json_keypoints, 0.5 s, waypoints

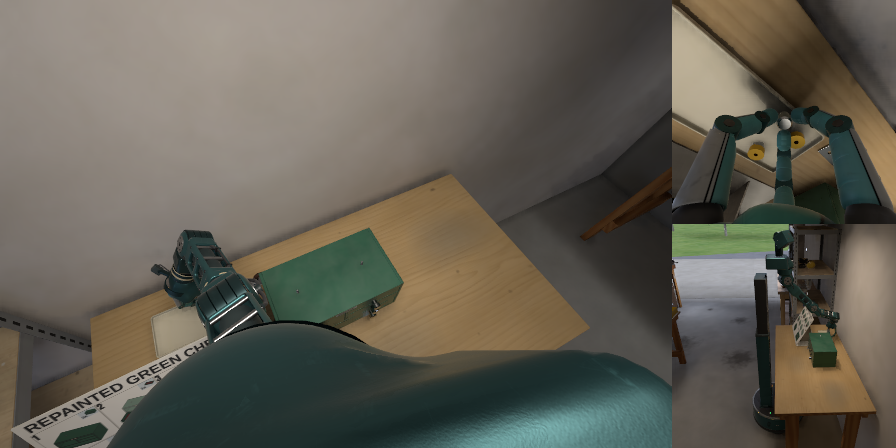R 521 180 28, 0 0 -100, 23 -97 0, 21, tips 0 -17 153, 16 9 153, -18 10 152. Base. Head -26 57. Camera 94 -30 876, 49 -23 -84, -43 -90 0
{"arm": {"points": [520.8, 179.5, 147.8, 516.1, 199.7, 27.8, 525.4, 159.4, 27.8], "thumb": [0.0, -17.3, 152.7], "index": [16.2, 9.4, 152.8], "middle": [-18.1, 10.4, 152.3]}, "base": [0.0, 0.0, 0.000], "head": [-0.447, 1.001]}

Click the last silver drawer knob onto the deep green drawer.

{"arm": {"points": [520.4, 179.2, 148.2, 518.1, 189.1, 28.2, 522.7, 169.6, 28.2], "thumb": [0.0, 2.6, 143.1], "index": [-7.1, -4.2, 138.2], "middle": [3.8, -1.9, 139.5]}, "base": [-0.1, 0.0, 0.000]}
